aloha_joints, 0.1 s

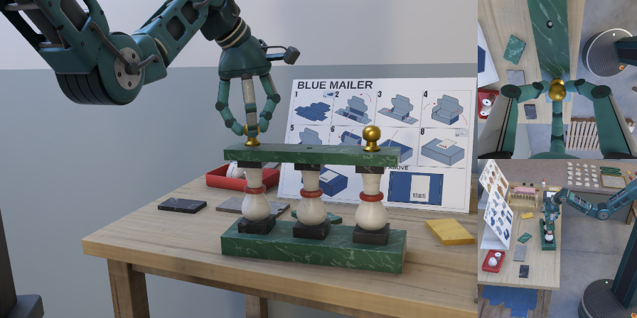R joints 30 33 84 -21 -81 -156, 512 -304 233, -3 -6 -100, -52 85 -3, 28, tips 0 -23 151, 19 11 151, -19 11 151. Torso joints 825. Base. Camera -441 -268 428, 97 -1 -25, -3 -100 -6
[0.519, 0.578, 1.470, -0.371, -1.412, -2.727, 0.19, 0.000, -0.023, 0.151, 0.019, 0.011, 0.151, -0.019, 0.011, 0.151, 0.825, 0.000, 0.000, 0.000]

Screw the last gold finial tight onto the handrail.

[0.551, 0.552, 1.518, -0.220, -1.366, -2.940, 0.18, 0.000, -0.022, 0.151, 0.018, 0.010, 0.150, -0.019, 0.010, 0.151, 0.825, 0.000, 0.000, 0.000]
